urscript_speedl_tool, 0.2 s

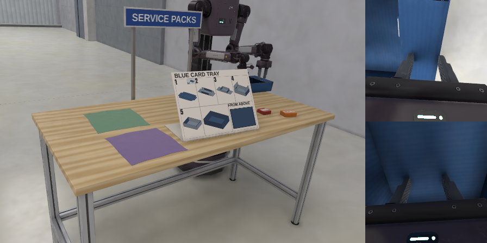R 448 518 2044, 0 100 0, 49 0 -87, 59. L 620 449 2116, -1 100 0, 87 1 49, 46. Base. Camera 533, 2 37 93, 100 -7 0

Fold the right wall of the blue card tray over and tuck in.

speedl(in_tool([-0.001, -0.002, -0.001, 0.00, 0.00, 0.00]), a=5) # right
rq_move(117) # right
speedl(in_tool([0.001, -0.003, 0.035, 0.00, 0.00, 0.00]), a=5) # left
rq_move(148) # left
set_base([0.000, 0.000, 0.00])
